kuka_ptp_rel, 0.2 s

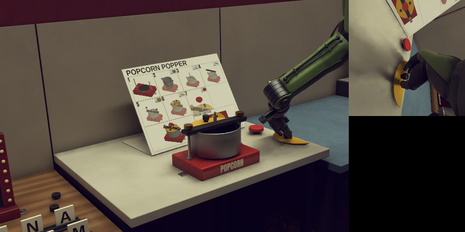R joints -35 48 88 -76 79, 128 -582 29, -51 -20 -83, 34 -94 1, 32, tips 15 24 124, 23 70 126, 6 70 125, -10 40 66. Torso joints 892. Base. Camera 430 865 528, 4 -96 -28, -100 -3 -5

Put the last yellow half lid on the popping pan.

GRIP(23.3)
SET_thumb({thumb_x 0.1, thumb_y 1.6, thumb_z 0.0})
SET_index({index_x -0.1, index_y -3.7, index_z 0.0})
SET_middle({middle_x 0.0, middle_y -3.3, middle_z 0.0})
